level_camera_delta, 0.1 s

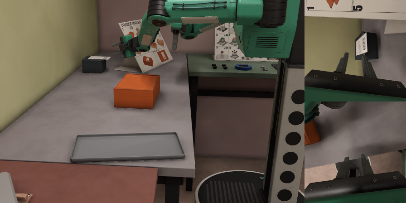R 112 285 1672, -9 100 0, 13 2 99, 30. L -192 328 1816, -73 28 62, 21 96 -18, 35. Base. Camera 465, 0 32 95, 100 -1 0

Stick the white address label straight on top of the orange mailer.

R499500491500499500500 L500500500 B502493497
